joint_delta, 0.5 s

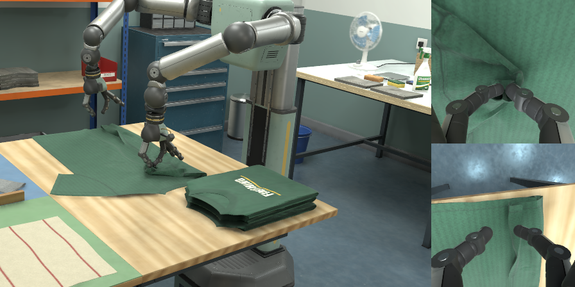R joints 98 40 -123 83 -69 15 -48, 541 -327 87, -15 0 -99, -99 1 15, 27, tips 0 -23 145, 23 102 129, 0 22 147, -23 103 129. L joints 91 21 -121 75 -60 9 -33, 596 169 42, 0 0 -100, 100 1 0, 1, tips 0 12 143, 23 -101 131, 0 -7 143, -23 -99 132. Torso joints 780. Base. Camera 1603 1670 733, -61 -72 -32, -78 63 8

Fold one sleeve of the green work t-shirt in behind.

R500500500500500500500501t500500500i500500500m500500500r500500500 L489496498492508495498513t500505502i500498498m500492503r500497497 B500500500
